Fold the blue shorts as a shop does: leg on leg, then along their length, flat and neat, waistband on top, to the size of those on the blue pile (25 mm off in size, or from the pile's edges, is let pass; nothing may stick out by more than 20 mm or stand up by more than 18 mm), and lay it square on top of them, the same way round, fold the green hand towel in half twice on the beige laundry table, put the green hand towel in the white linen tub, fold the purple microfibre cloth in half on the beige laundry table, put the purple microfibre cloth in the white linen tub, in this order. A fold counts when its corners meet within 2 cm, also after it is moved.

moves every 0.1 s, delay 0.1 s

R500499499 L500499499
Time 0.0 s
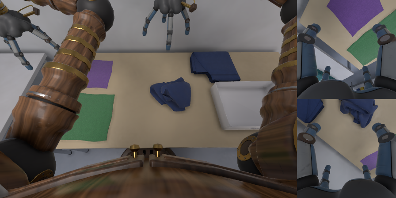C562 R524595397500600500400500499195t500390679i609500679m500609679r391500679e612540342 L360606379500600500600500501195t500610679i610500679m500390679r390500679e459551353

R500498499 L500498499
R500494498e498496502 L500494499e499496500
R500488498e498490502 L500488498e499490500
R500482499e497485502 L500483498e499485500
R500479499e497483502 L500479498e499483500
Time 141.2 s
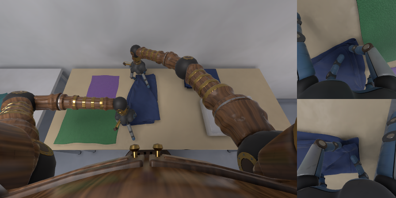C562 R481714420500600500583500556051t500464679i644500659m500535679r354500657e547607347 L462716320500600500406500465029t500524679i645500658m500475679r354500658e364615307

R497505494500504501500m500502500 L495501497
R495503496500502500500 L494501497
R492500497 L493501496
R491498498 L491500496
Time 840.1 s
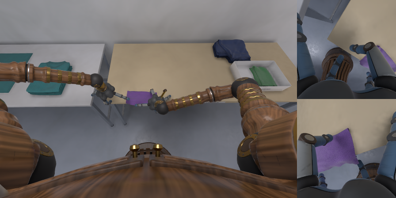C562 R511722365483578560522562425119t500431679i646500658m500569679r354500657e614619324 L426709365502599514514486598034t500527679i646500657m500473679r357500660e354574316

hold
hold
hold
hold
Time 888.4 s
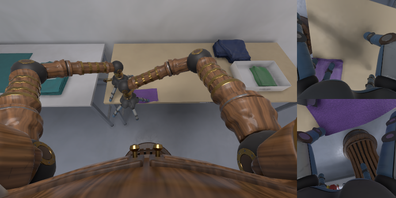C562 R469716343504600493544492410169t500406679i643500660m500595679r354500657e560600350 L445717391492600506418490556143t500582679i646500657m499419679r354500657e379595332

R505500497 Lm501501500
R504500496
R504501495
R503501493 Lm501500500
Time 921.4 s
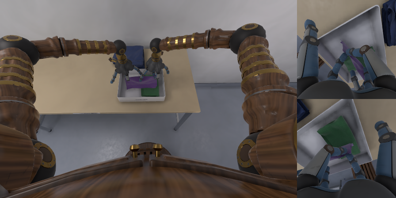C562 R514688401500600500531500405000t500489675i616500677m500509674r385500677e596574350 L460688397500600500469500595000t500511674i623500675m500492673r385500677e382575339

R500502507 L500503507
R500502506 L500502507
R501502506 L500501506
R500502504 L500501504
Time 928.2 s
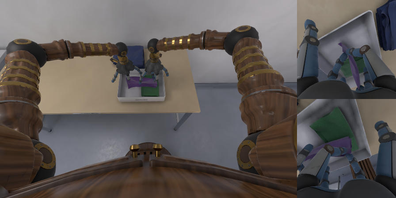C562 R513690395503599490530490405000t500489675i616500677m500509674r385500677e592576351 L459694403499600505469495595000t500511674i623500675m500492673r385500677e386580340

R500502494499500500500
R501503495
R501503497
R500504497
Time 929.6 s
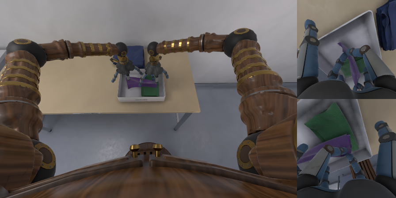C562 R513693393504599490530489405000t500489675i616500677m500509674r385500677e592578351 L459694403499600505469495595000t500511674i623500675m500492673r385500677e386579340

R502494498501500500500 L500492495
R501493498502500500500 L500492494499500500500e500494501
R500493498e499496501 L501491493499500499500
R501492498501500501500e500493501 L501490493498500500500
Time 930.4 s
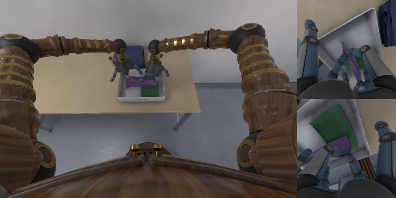C562 R513687392502600494530494405000t500489675i616500677m500509674r385500677e595573350 L460686398499600502469498595000t500511674i623500675m500492673r385500677e383574340

R501491497501500500500 L501491489
R501492497501500501500 L501492489499500499500
R501492496501500501500 L501492488
R502492495502500500500 L501493488
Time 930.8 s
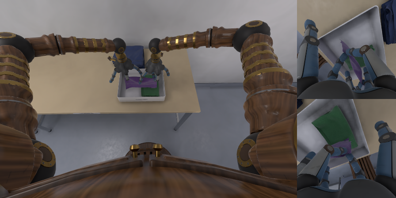C562 R513684392501600496530496405000t500489675i616500677m500509674r385500677e597571350 L460683394500600501469499595000t500511674i623500675m500492673r385500677e380572338

R502493495 L501494488
R501494495501500501500 L501495489
R501494495 L501496490499500500500
R501495495501500500500 L500497490
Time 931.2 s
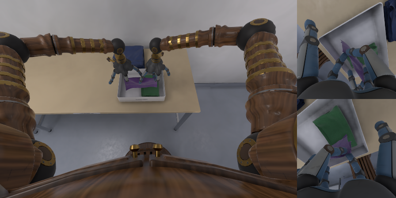C562 R514681390501600498530498405000t500489675i616500677m500509674r385500677e600569349 L460680389500600500469500595000t500511674i623500675m500492673r385500677e378571337

R501496495501500500500 L500498490e500498500
R501497495 L500498492
R501498495 L501498494
L501498496
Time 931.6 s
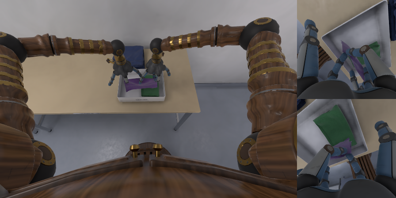C562 R514680388500600500531499405000t500489675i616500677m500509674r385500677e601568349 L460680386500600500469500595000t500511674i623500675m500492673r385500677e376570336

R500499499501500500500
R500499499
hold
hold
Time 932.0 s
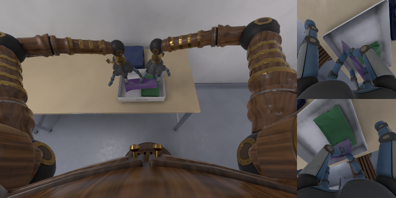C562 R514680388500600500531500405000t500489675i616500677m500509674r385500677e601568349 L460679385500600500469501595000t500511674i623500675m500492673r385500677e376570336

R501499499
hold
hold
hold
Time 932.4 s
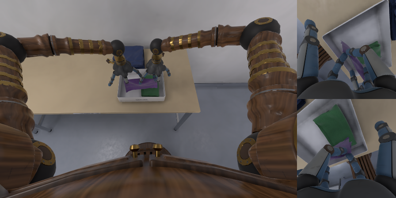C562 R514680388500600500531500405000t500489675i616500677m500509674r385500677e602568349 L460679385500600499469501595000t500511674i623500675m500492673r385500677e376570336

hold
hold
hold
hold
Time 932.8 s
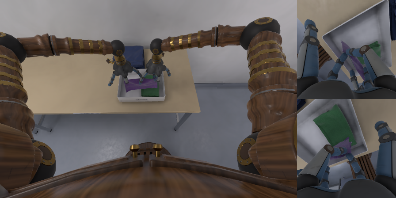C562 R514680388500600500531500405000t500489675i616500677m500509674r385500677e602568349 L460679385500600499469501595000t500511674i623500675m500492673r385500677e376570336

hold
hold
R500502499 L500502499
R500504499 L500504499
R500505499 L501506499
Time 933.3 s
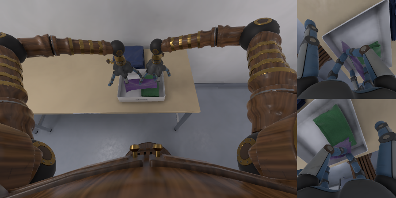C562 R514680388500600500531500405000t500489675i616500677m500509674r385500677e601568349 L460680385500600499469501595000t500511674i623500675m500492673r385500677e376570336

R501506500 L501506499
R501506501 L501506501
R501505503 L500505503
R500504505 L500504505
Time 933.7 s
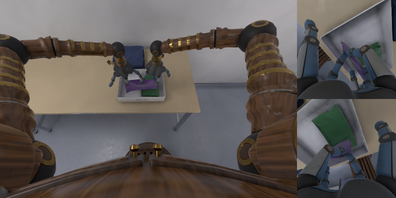C562 R514683389500600500531500405000t500489675i616500677m500509674r385500677e601570349 L460683386500600499469501595000t500511674i623500675m500492673r385500677e377572336

R500504506e494503502 L500504507
R500504507e494502502 L500504507501500500500
R500504508 L500504507
R500503508 L500503507
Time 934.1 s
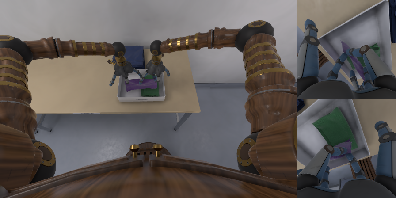C562 R514685392500600500531500405000t500489675i616500677m500509674r385500677e599571349 L460685389500600500469500595000t500511674i623500675m500492673r385500677e378574337

R500503507 L500503507
R500503506 L500503507
R500503506 L501503506e510502506
R500503506 L500503506e508500505
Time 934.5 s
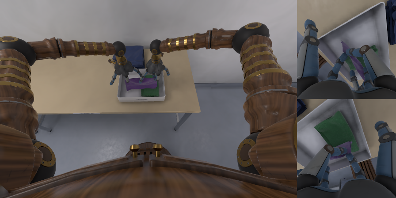C562 R514687396500600500530500405000t500489675i616500677m500509674r385500677e597573350 L460687393500600500469500595000t500511674i623500675m500492673r385500677e380575338

R501503505 L500502505e507503504
R500503503 L500502504e506506503
R500501503 L500502503e505506502
hold
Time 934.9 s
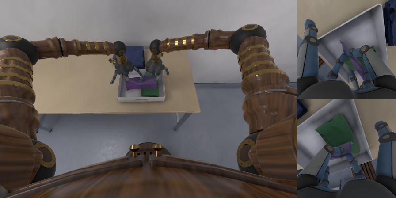C562 R514689398500600500531500405000t500489675i616500677m500509674r385500677e596574350 L460688395500600500469500595000t500511674i623500675m500492673r385500677e382575339

R501500500
hold
hold
hold
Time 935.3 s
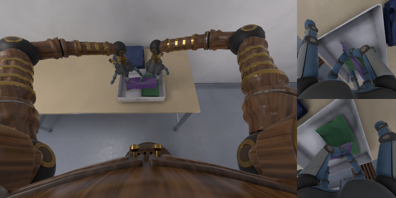C562 R514689399500600500531500405000t500489675i616500677m500509674r385500677e596575350 L460689396500600500469500595000t500511674i623500675m500492673r385500677e382576339

hold
hold
hold
hold
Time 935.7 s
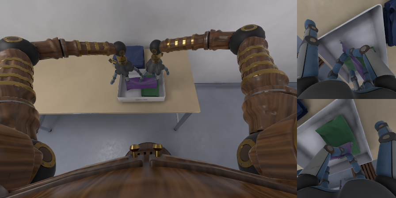C562 R514689399500600500531500405000t500489675i616500677m500509674r385500677e596575350 L460689396500600500469500595000t500511674i623500675m500492673r385500677e382576339

hold
hold
R500495499 L501496499
R500492499 L501492499
R500489499 L500489499
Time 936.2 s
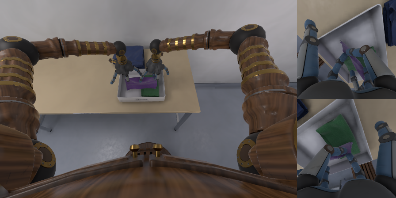C562 R514688399500600500531500405000t500489675i616500677m500509674r385500677e596574350 L460688396500600500469500595000t500511674i623500675m500492673r385500677e382576339

R501488499 L500488499
R501486500 L500486500
R500485500 L500485500
R500485500e499492501 L500485500
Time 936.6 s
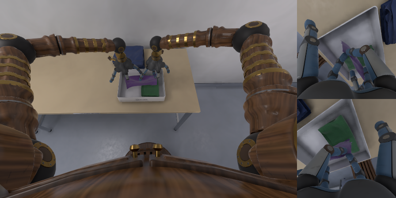C562 R514683399500600500530500405000t500489675i616500677m500509674r385500677e597572350 L460683396500600500469500595000t500511674i623500675m500492673r385500677e381573339

R500485500e497492502 L501484501
R500484501e498494501 L501484502
R500484502e498496501 L500484502
R501485504e498495501 L500485503
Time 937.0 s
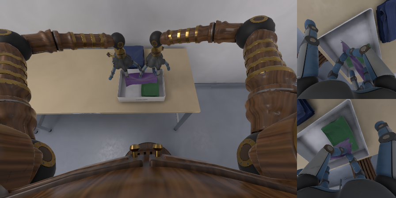C562 R514676400500600500531500405000t500489675i616500677m500509674r385500677e598568350 L460676397500600500469500595000t500511674i623500675m500492673r385500677e380570339

R500486506e495496502 L500486505
R500485508e495496502 L500486508
R500487509e494496502 L500487509e509494506
R500488509 L500488510
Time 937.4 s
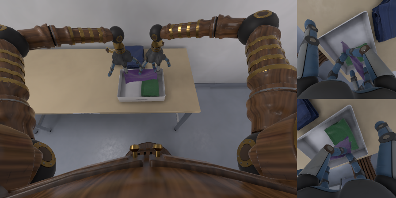C562 R514669403500600500530500405000t500489675i616500677m500509674r385500677e597563351 L460669400500600500469500595000t500511674i623500675m500492673r385500677e380566339

R500488510 L500488511
R500491509 L501491508
R500491509 L500491509
R500493508 L500492508
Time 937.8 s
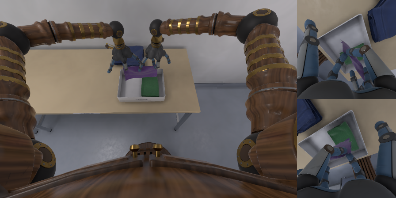C562 R514666408500600500531500405000t500489675i616500677m500509674r385500677e596562351 L460666405500600500469500595000t500511674i623500675m500492673r385500677e382564340

R500494506 L500494506
hold
hold
hold
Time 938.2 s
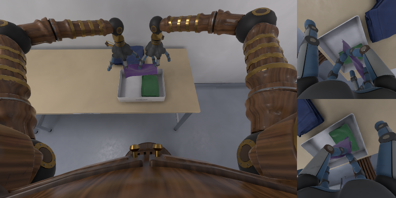C562 R514664410500600500531500405000t500489675i616500677m500509674r385500677e594562351 L459664407500600500469500595000t500511674i623500675m500492673r385500677e383564341

R501499499 L500499499
hold
hold
B500502500
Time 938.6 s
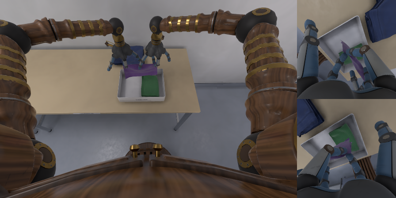C562 R514664410500600500531500405000t500489675i616500677m500509674r385500677e595562351 L459664407500600500469500595000t500511674i623500675m500492673r385500677e383564341

B500507500
B500514500
B500521500
B500528501
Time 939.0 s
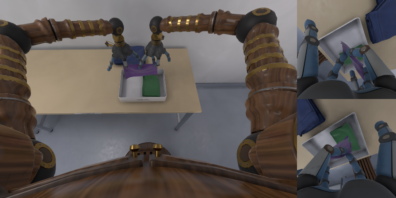C562 R513664410500600500531500405000t500489675i616500677m500509674r385500677e594562351 L459664407500600500469500595000t500511674i623500675m500492673r385500677e383564341

B500535501
B500541500
B500546500
B499551501
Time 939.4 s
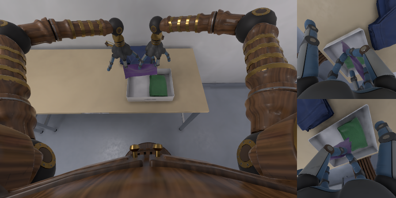C562 R513664410500600500531500405000t500489675i616500677m500509674r385500677e597562351 L459664407500600500469500595000t500511674i623500675m500492673r385500677e385564341

B499555501
B500558501
B500561501
B500563501
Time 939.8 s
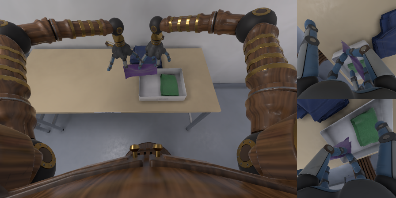C562 R514664410500600500531500405000t500489675i616500677m500509674r385500677e598562351 L459664407500600500469500595000t500511674i623500675m500492673r385500677e387564341

B500564501
B500564501
B499563501
B499562501
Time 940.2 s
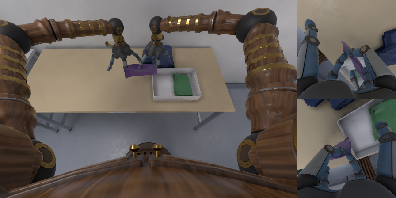C562 R514664410501600500531500405000t500489675i616500677m500509674r385500677e598562351 L459664407500600500469500595000t500511674i623500675m500492673r385500677e387564341

B500560501
B500557501
B500553501
L502499499 B500548500
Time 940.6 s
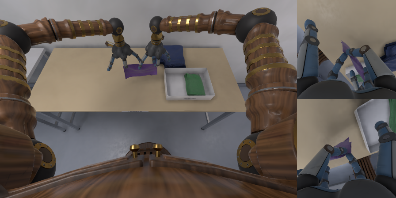C562 R514664410501600500531500405000t500489675i616500677m500509674r385500677e598562351 L460664407501600500469500595000t500511674i623500675m500492673r385500677e387564341

B500543500
L503498498500500501500 B500538501
B500532501
L501499499 B500525500
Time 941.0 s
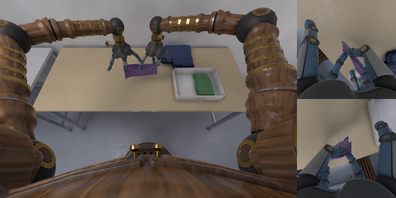C562 R514664410501600500531500405000t500489675i616500677m500509674r385500677e597562351 L460664407500600500469500595000t500511674i623500675m500492673r385500677e386563341

B499518500
B500511500
hold
hold
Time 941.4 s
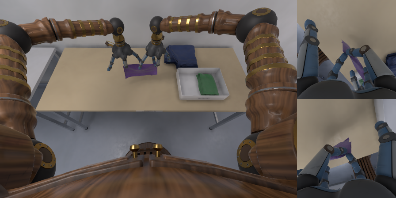C562 R514664410501600500531500405000t500489675i616500677m500509674r385500677e596562351 L460664407500600500469500595000t500511674i623500675m500492673r385500677e385563341

hold
hold
hold
hold
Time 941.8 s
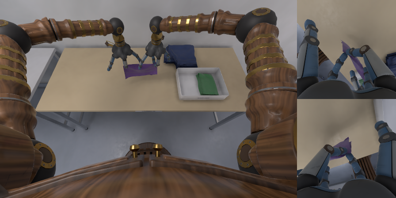C562 R514664410500600500530500405000t500489675i616500677m500509674r385500677e594562351 L459664407500600500469500595000t500511674i623500675m500492673r385500677e383563341

hold
hold
hold
hold
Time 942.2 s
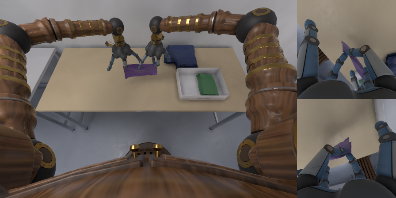C562 R514664410501600500531500405000t500489675i616500677m500509674r385500677e595562351 L459664407500600500469500595000t500511674i623500675m500492673r385500677e384563341

hold
hold
hold
R501503499503501501500 L501503499503501501500
R501507499506501502500 L501507499506501501500
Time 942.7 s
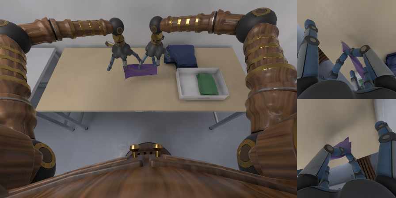C562 R514664410500600500531500405000t500489675i616500677m500509674r385500677e595562351 L459664407500600500469500595000t500511674i623500675m500492673r385500677e384563341

R502509499508501502500 L501508499508501502500
R501510499509500503500 L501509500509500503500
R501511499509500503500 L502510500509500503500
R501512500510500503500 L502512500509500503500
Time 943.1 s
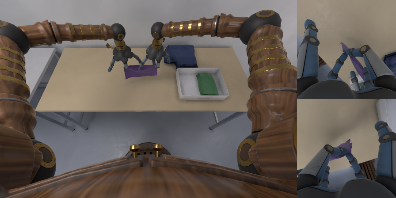C562 R514668411498599511529511405000t500489675i616500677m500509674r385500677e599563350 L459668408497599511470489595000t500511674i623500675m500492673r385500677e383564340

R501513499510500503500e509507496 L501513500510500503500e505503503
R501514499510500504500e509509496 L501514499511500503500
R501514499510500504500e508513496 L501514499511500503500
R501516498511499504500e509516495 L501516498510500504500
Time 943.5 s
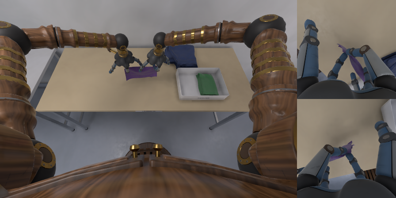C562 R514674412493596526528527408000t500489675i616500677m500509674r385500677e604566348 L460674409493596526471473592000t500511674i623500675m500492673r385500677e383565341

R501517499512499504500 L500517498511500504500
R501519498512500504500 L501518498512500504500
R501518498511500504500 L501518498512500504500
R501517498510500503500 L501517498510500503500t500495498
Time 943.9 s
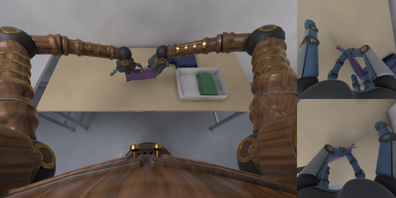C562 R514682412488590542527543414000t500489675i616500677m500509674r385500677e609573345 L460682410487590541473457586000t500511674i623500675m500492673r385500677e384570341

R500515497507500502500 L501515497506500502500
R500514495 L500513496503500501500
R500512490501500501500m500490494 L499511491t500495497m500509495
R500510485 L500510484501500500500
